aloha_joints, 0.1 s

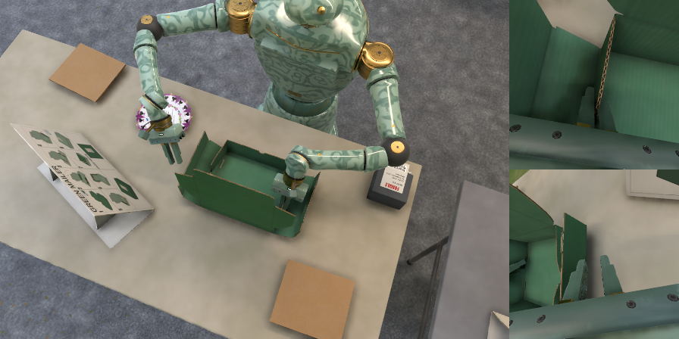R joints 106 61 -89 98 110 -54 40, 658 -249 845, 47 48 -74, 26 -88 -41, 20. L joints 101 35 -94 104 75 -87 103, 645 139 763, 54 0 -84, 2 -100 1, 2. Torso joints 142. Base. Camera 1118 223 2140, -38 -15 -91, -40 92 1
[1.764, 0.612, -1.642, 1.818, 1.303, -1.523, 1.801, 0.02, 1.855, 1.067, -1.561, 1.718, 1.927, -0.943, 0.696, 0.18, 0.142, 0.000, 0.000, 0.000]

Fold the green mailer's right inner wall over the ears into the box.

[1.754, 0.608, -1.642, 1.797, 1.315, -1.502, 1.775, 0.03, 1.819, 1.062, -1.554, 1.721, 1.919, -0.893, 0.663, 0.18, 0.142, 0.000, 0.000, 0.000]
